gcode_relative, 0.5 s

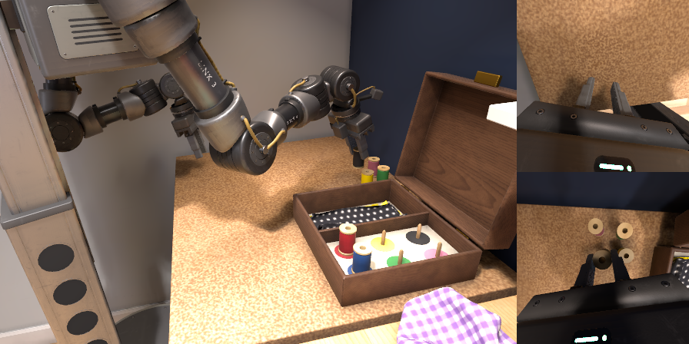R 612 -212 91, 37 -3 -93, -9 -100 0, 29. L 305 127 72, 18 -16 -97, -67 -74 0, 31. Camera -60 -784 461, 47 76 -44, 83 -55 -6

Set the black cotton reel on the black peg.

T1 G91 G1 X-45.9 Y-68.7 Z36.5 A0.0 B-0.8 C-6.1 S0.3
